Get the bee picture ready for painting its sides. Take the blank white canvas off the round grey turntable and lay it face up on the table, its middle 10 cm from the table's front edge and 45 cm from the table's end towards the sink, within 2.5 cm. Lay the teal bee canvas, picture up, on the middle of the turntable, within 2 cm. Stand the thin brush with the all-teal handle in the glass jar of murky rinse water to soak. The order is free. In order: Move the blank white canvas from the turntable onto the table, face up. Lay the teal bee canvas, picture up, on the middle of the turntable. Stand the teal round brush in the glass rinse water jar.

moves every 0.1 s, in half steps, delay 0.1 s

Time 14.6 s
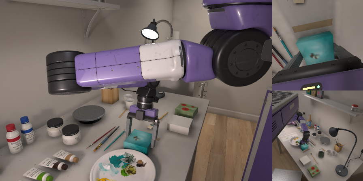C520 R505619406490597478591500458101e459531358

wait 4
R501486498
R500472500
R496452505
R489436510
R472432526
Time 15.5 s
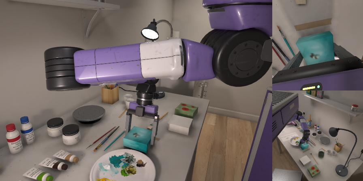C520 R504613406490597478591500458101e458528358

R453440544e498464504
R438456557500502500500
R431472562
R427486565
R424494566
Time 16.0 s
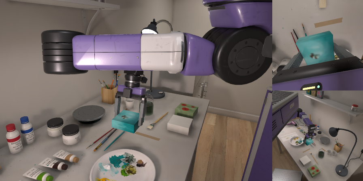C520 R490600418490597478590499457101e458518359

R424498566
R424498566501502503500
R424498566
R425498569502502501500
R425498569
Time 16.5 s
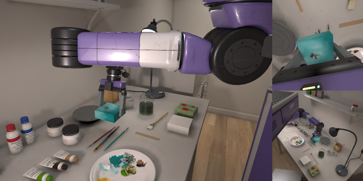C520 R469599436490597477590499457101e459517370

R424498566
R424498566501502503500
R427502565
R435514558
R446524548503502504500
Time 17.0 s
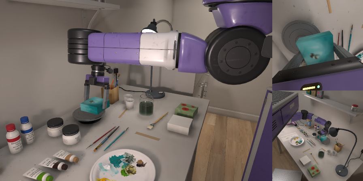C520 R448600454490597477590499456101e464519386

R462522533
R477514520
R491506509
R499500502
hold
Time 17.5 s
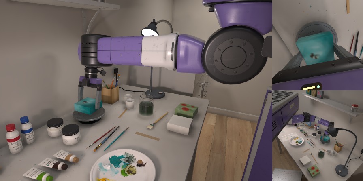C520 R438605463489597479589500455101e469523396

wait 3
R502496496
hold
hold
R501496498
hold
R501498498
R501504498
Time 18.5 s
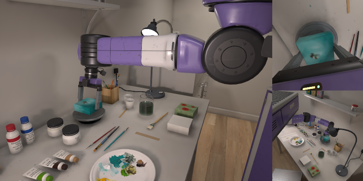C520 R438605462489597479589500455101e469523396

R501512498498500499500
R502516501
R502518501500500500510
R503510499
hold
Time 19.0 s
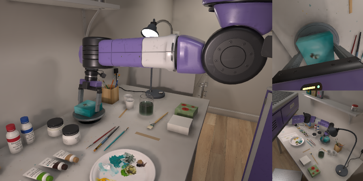C520 R438609462489597478589500455101e470525397

hold
hold
hold
R500482500
R501468498
R504452495
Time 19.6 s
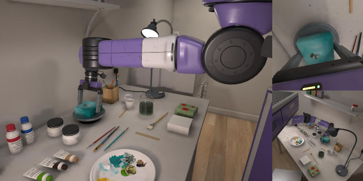C520 R438608462489597478589500455110e469525397

R509444491503500499494
R521456470506500496500e472480442
R536476444512500493476
R550488424515500492500
R559494413518500491483
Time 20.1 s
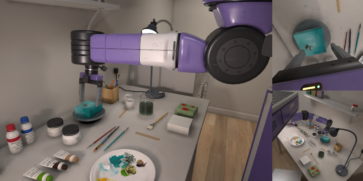C520 R443598456491598483589500455086e463519384

R561500409519500487500
R561504409519502487483
R562512412519502487500
R562522412519500487485
R558534415519500487500
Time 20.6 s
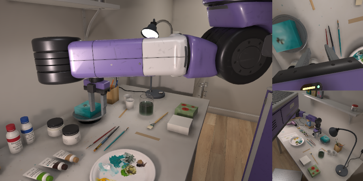C520 R459599432500600502589501454052e458522346

R556544420521500488489
R551550429519500489500
R544550441516500490496e545560406
R531538459512502493500e537548436
R518522475507500494500
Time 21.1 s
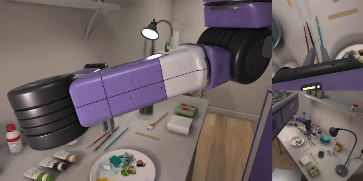C520 R473611412510598520589501454021e468536313

R510508489
R504502497
hold
hold
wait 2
R501498503
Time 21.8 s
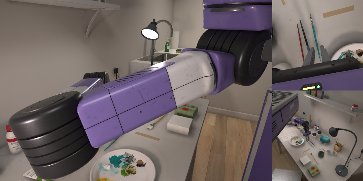C520 R476615408512597523589500454021e471540308

hold
R499498502
hold
hold
R502506501
